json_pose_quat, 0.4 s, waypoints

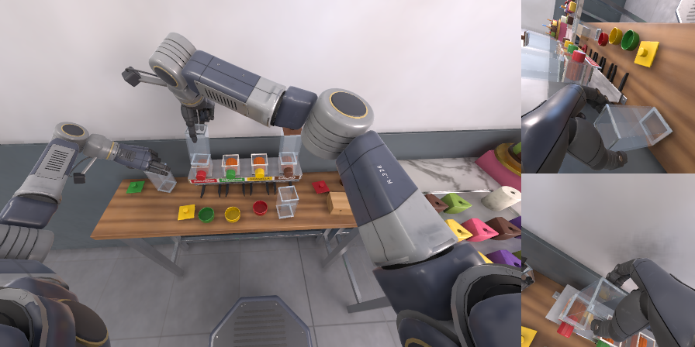R 572 171 1089, -10 10 -99, 99 2 -10, 51, tips 16 12 124, 24 78 125, 7 78 125, -10 43 56, -22 41 51. L 582 371 917, 45 -12 -88, 26 96 0, 69, tips 15 -5 124, 24 -89 125, 7 -89 125, -10 -40 66, -22 -39 60. Base. Camera 113 -1 1419, 65 -3 -76, -4 -100 0
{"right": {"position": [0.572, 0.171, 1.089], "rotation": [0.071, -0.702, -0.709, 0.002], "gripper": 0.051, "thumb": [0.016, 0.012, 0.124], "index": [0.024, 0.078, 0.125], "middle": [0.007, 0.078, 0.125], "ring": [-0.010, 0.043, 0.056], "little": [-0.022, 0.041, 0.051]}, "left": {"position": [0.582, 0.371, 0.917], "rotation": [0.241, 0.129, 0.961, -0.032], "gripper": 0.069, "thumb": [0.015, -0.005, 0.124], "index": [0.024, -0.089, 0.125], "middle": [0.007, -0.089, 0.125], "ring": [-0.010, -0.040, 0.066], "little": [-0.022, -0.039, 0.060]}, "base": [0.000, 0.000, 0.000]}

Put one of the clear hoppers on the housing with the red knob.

{"right": {"position": [0.560, 0.182, 1.086], "rotation": [0.017, -0.706, -0.708, -0.002], "gripper": 0.036, "thumb": [0.017, 0.034, 0.121], "index": [0.023, 0.068, 0.124], "middle": [0.006, 0.067, 0.123], "ring": [-0.010, 0.042, 0.056], "little": [-0.021, 0.040, 0.052]}, "left": {"position": [0.582, 0.372, 0.917], "little": [-0.021, -0.039, 0.060]}}
